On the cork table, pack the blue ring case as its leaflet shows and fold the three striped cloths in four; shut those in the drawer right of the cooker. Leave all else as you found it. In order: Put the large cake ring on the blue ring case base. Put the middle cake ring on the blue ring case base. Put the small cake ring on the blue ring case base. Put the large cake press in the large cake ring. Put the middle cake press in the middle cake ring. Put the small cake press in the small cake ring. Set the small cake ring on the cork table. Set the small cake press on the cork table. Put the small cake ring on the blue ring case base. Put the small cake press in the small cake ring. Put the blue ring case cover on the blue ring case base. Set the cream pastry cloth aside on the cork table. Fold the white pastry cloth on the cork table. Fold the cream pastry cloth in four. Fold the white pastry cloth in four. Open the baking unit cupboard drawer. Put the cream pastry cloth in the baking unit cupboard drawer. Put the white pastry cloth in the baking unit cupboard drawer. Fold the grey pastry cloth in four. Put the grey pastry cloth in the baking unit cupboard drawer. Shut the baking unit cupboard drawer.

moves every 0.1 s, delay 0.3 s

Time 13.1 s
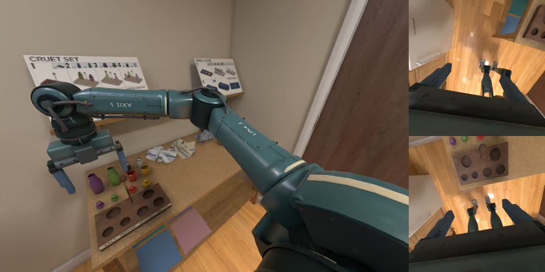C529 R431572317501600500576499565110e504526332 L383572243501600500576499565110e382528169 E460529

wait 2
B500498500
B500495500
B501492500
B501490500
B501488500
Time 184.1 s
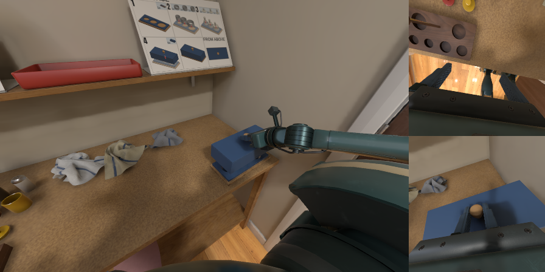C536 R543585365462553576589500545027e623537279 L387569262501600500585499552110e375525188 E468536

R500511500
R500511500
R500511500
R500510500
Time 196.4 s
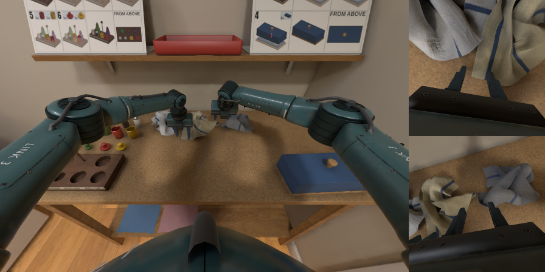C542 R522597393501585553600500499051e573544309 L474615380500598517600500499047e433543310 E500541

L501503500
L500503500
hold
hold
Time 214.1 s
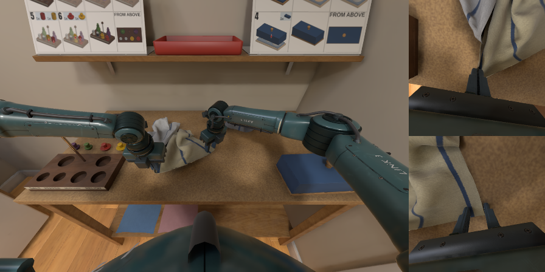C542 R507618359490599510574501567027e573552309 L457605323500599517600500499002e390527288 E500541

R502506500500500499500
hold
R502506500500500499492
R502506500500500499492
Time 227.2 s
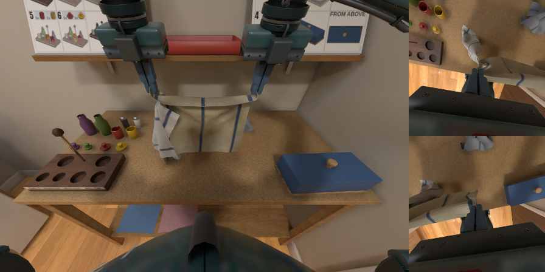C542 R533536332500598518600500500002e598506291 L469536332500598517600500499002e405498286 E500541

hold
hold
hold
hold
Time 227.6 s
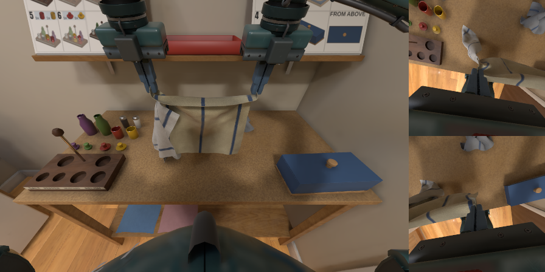C542 R533536332500598518600500500002e598506291 L469536332500598517600500499002e405498286 E500541

hold
hold
hold
hold
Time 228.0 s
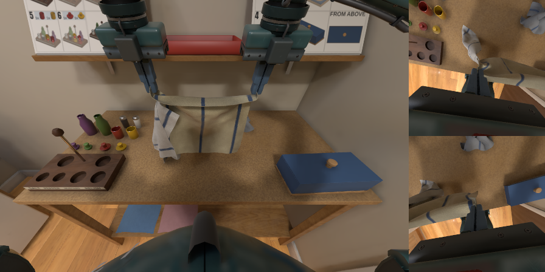C542 R533536332500598518600500500002e598506291 L469536332500598517600500499002e405498286 E500541

R497501492 L497501491
R495502483 L494502483
R494501478 L493501478
R494502478 L493501478
R494503479 L493502479
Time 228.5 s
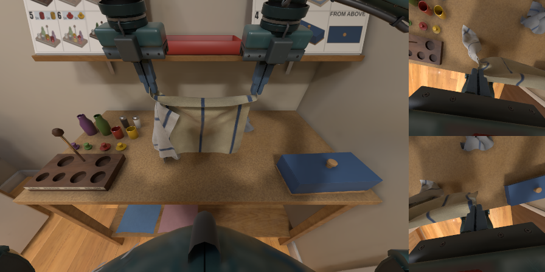C542 R532537330500598517600500500002e598506290 L468537330500598517600500499002e402499284 E500541

R494503479 L493503479
R494502479 L493502479
R494502480 L494502480e490499488
R494504483e500495497 L495504483
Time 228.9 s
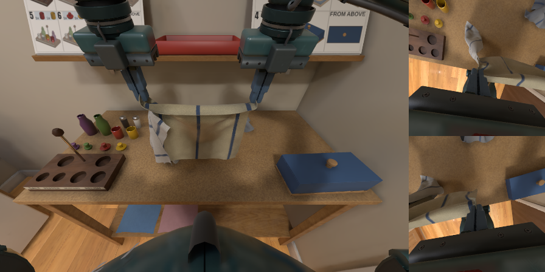C542 R530538322500598518600500500002e599506289 L465537322500598517600500499002e398499281 E500541

R495506486 L495506487
R497509494 L496509494
R498513501 L498512501
R499516507 L499516507
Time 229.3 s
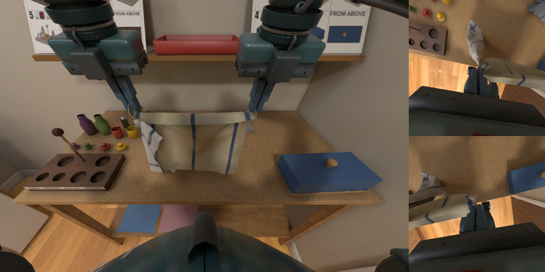C542 R528539314500598518600500500002e599504288 L463538314500598517600500499002e394499277 E500541

R500517510 L500517511
R500517513 L500517513
R500517514 L501517514501500500500
R500518515 L500518515
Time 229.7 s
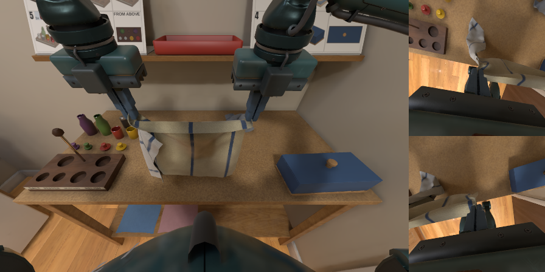C542 R527545314500598517600500500002e599507290 L462545314500599517600500499002e392503278 E500541

R500517517 L500518517
R500518518 L500518518
R500518519 L500518519
R501518519e498507504 L500517519
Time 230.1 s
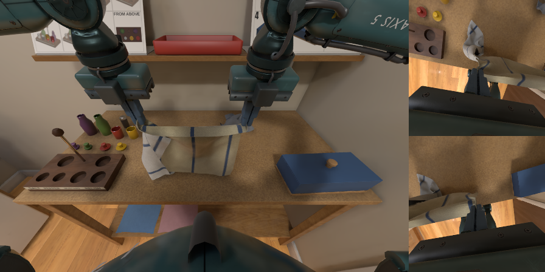C542 R527551319500598517600500500002e599510292 L462551319500598517600500499002e393505280 E500541

R500518519 L500518519e506505508
R500517519 L500518519500500500500
R500518519 L501518519
R500518519 L500518519
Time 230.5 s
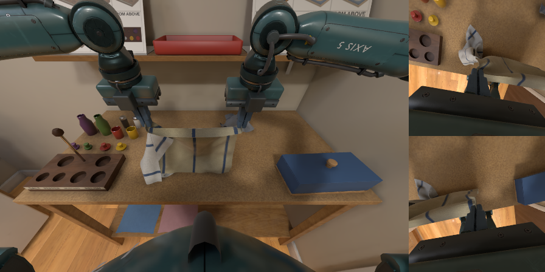C542 R527560328500598517600500500002e598515295 L462560328500598517600500499002e395509285 E500541

R500518519 L500518519
R500518519 L500518518
R500518519 L500518519
R501518519 L500518519
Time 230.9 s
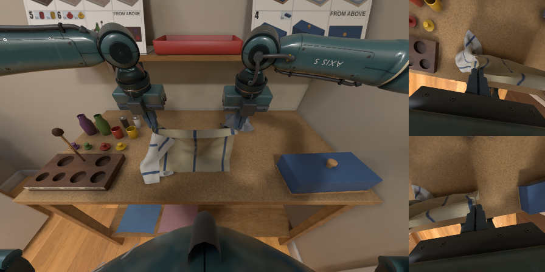C542 R527568336500598517600500500002e596519297 L462568336500598517600500499002e397513289 E500541

R500518519 L501518519
R500518519 L501518519
R500518518 L500518519e509506509
R500518519 L500518519
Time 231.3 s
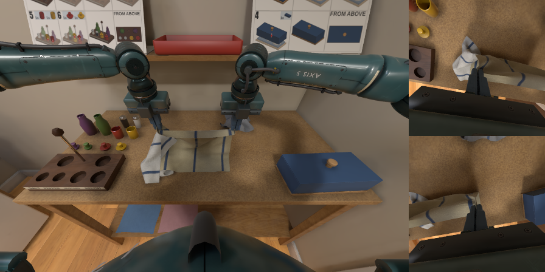C542 R527576344500598517600500500002e594524300 L462575344500598517600500499002e400517293 E500541

R501518519 L500517519500500500500
R500518519 L500519518
R500518519 L500518519
R500518519 L500518519
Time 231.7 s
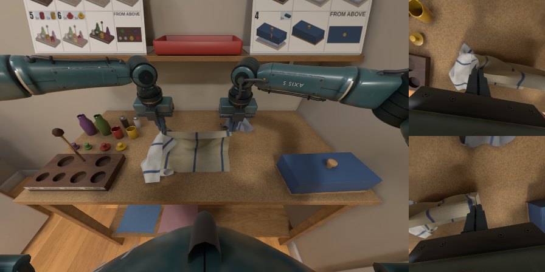C542 R527583351500598517600500500002e591527302 L462582351500598518600500499002e403519296 E500541

R500518519 L500518519
R500517519 L500518518
R500517519 L500518519
R501518519 L500518519
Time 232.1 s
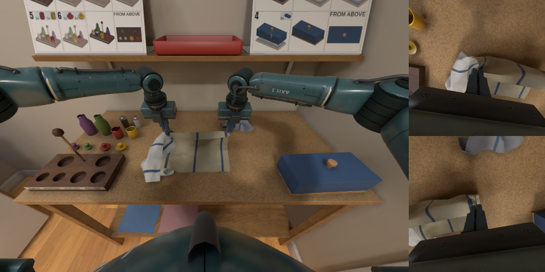C542 R527591359500598517600500500002e587531304 L462590359500598517600500499002e407524300 E500541

R501519519 L501518519
R500518519 L500518518500499499500
R500518519 L500519518e515511507
R500518519 L500519519500500500500
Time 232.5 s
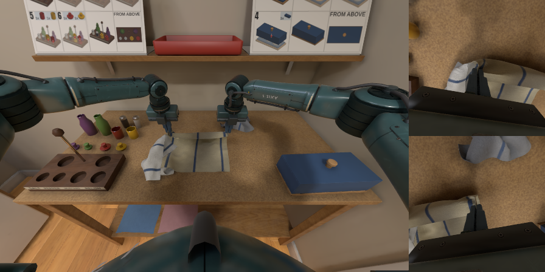C542 R527598367500598517600500500002e582536307 L462598367500598517600500499002e412530303 E500541

R501518519 L500518519
R500517517 L500517516500500500500
R500515515 L500515515
R500511512 L501512512
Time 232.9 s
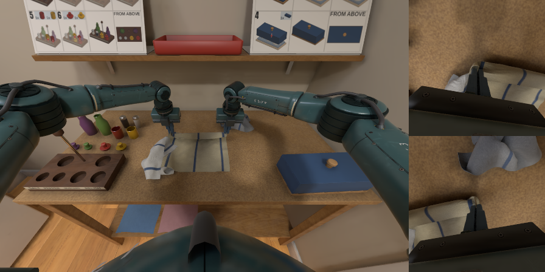C542 R527607377500599517600500500002e573543309 L462607377500599517600500499002e421536307 E500541

R500508508 L500509508
R500506505 L500506505
R500504503 L500504503
R500503502 L500502502
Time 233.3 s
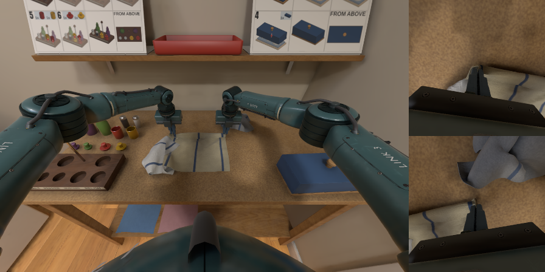C542 R527613382500598517600500500002e567546310 L462613382500598517600500499002e427541309 E500541

R500502501 L499501501
L499501500
hold
hold
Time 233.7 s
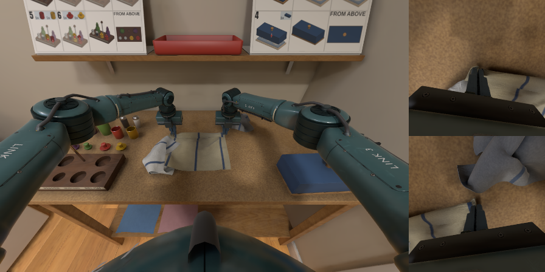C542 R527614384500598518600500500002e565547310 L462614384500598518600500499002e428543309 E500541

L500500500
hold
hold
L500500500500500500533
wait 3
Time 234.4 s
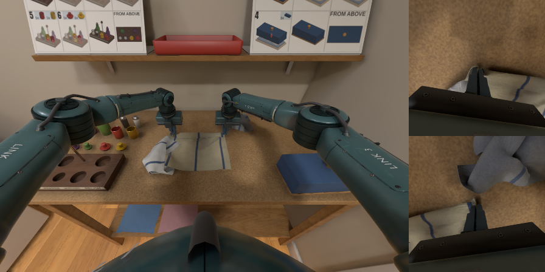C542 R527614384500598518600500500002e565547310 L462614384500598518600500499008e428543309 E500541

hold
hold
hold
hold
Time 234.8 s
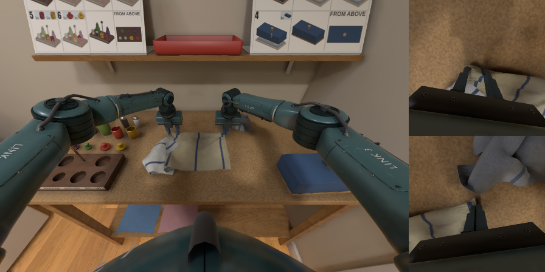C542 R527614384500598518600500500002e565547310 L462614384500598518600500499035e428543309 E500541

L500490500500500500507
L500481500500500500515
L498478499
L496483495
L492488492
L489493488e481488494
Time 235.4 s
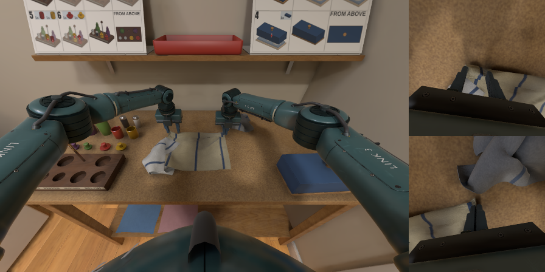C542 R527614384500598518600500500002e565547310 L462610384500598518600500499046e427541309 E500541

L485497484
L483500482
L482502481
L483501482
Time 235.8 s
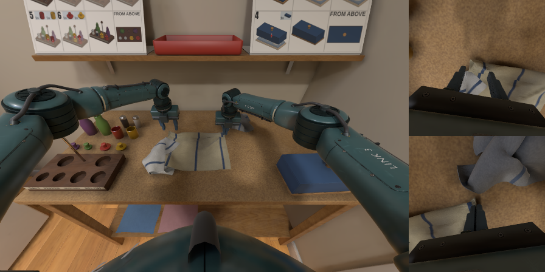C542 R527615384500598518600500500002e565547310 L458605379500598518600500499050e418535306 E500541

L484501484
L486501486
L490501490
L494500494
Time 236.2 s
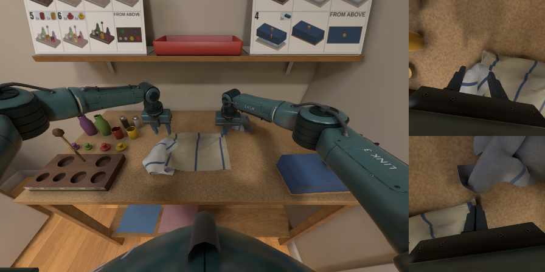C542 R527615384500598518600500500002e565548310 L452606372500598517600500499050e409534303 E500541

L497500497
hold
hold
hold
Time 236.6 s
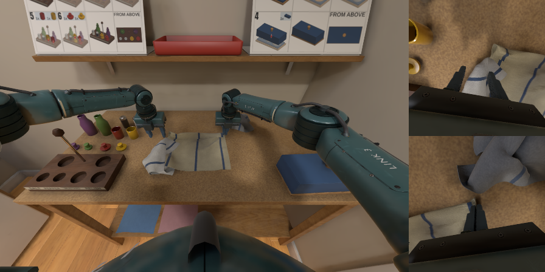C542 R527615384500598518600500500002e565548310 L447606368500599517600500499050e403533299 E500541

L500506500
L500511500
L499514500
L499513499
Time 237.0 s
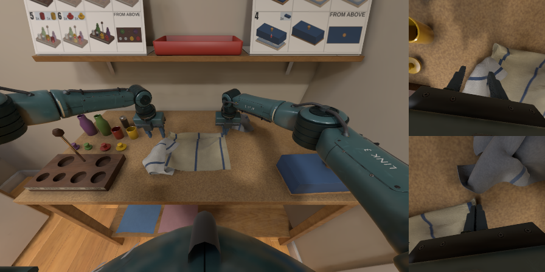C542 R527615384500598518600500500002e565548310 L447607367500599517600500499050e403534299 E500541

L499513499
L499513500e501502500
L499513500
L500512500
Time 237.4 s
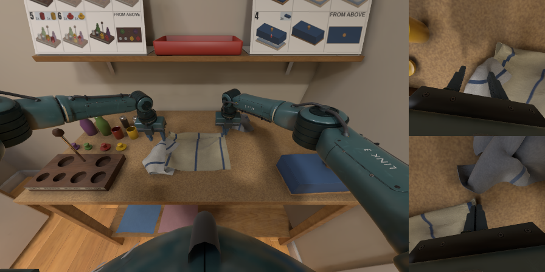C542 R527615384500598518600500500002e565548310 L446612367500599517600500499050e404536300 E500541

L500507499
hold
L500500500
L500500500500500500491
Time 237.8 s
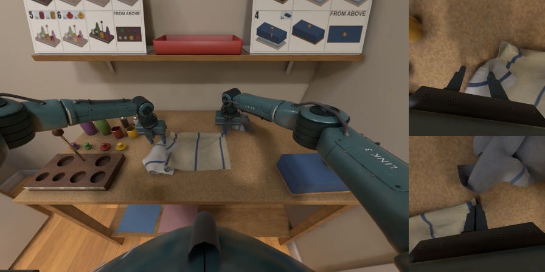C542 R527614384500598518600500500002e565547310 L446616367500599517600500499050e404537300 E500541

hold
hold
hold
L500500501500500500492
